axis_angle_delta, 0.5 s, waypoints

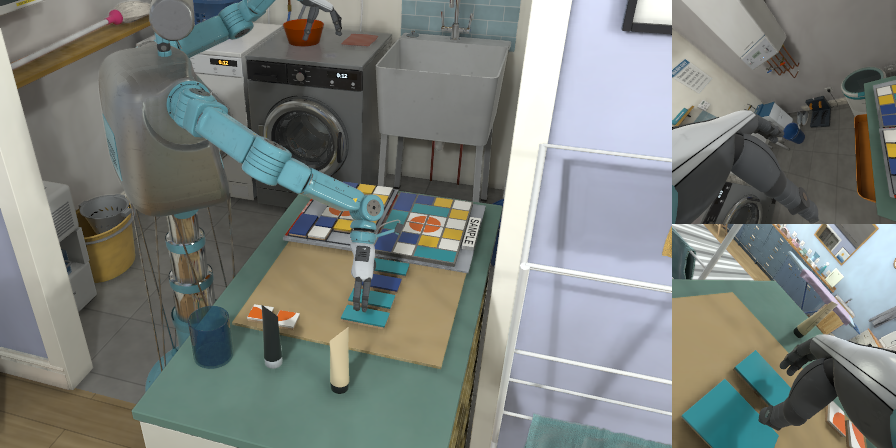R 281 -699 63, 0 0 -100, -61 -79 1, 63, tips 15 7 124, 21 86 126, 4 85 126. L 537 62 497, 0 0 -100, -100 0 0, 96, tips 15 12 123, 21 -106 124, 4 -106 125. Base. Camera -360 -1849 1084, 38 77 -52, 89 -45 -1

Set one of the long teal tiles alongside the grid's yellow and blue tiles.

right position: -0.2 -2.7 -1.8; rotation: 0.06 -0.05 -1.00 6.6; gripper: 6.4; thumb: 0.0 -0.1 0.0; index: 0.0 0.0 0.0; middle: 0.0 0.0 0.0
left position: 0.0 0.0 0.0
